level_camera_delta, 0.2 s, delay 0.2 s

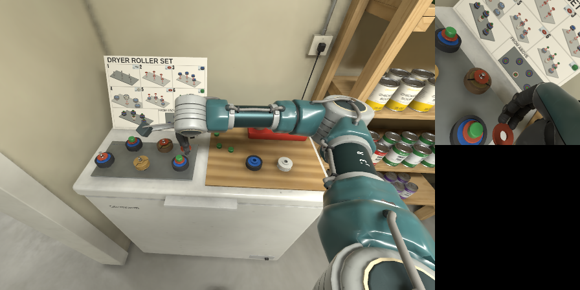R -103 431 408, -1 100 0, -32 0 95, 26, tips 15 25 124, 24 66 125, 7 67 125, -10 42 56, -22 41 51. Base. Head -26 46. Camera 553, 0 72 69, 100 0 0

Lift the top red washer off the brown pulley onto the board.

R603501503500500500486t500507499i499498500m500495498r500500500l500500500 B500500500
